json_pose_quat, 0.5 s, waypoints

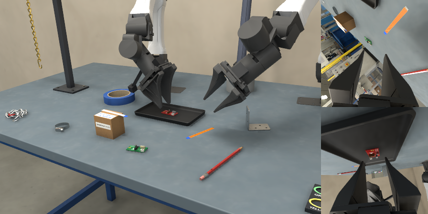R 293 -175 886, 13 68 -72, -98 19 0, 41. L 396 15 942, 40 -69 -60, 26 72 -65, 40. Camera 1168 252 1243, -84 -42 -36, -43 90 -6
{"right": {"position": [0.293, -0.175, 0.886], "rotation": [0.287, -0.590, 0.716, 0.237], "gripper": 0.041}, "left": {"position": [0.396, 0.015, 0.942], "rotation": [0.241, 0.045, 0.895, -0.374], "gripper": 0.040}}

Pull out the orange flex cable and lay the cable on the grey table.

{"right": {"position": [0.288, -0.204, 0.953], "rotation": [0.286, -0.589, 0.717, 0.239], "gripper": 0.050}}
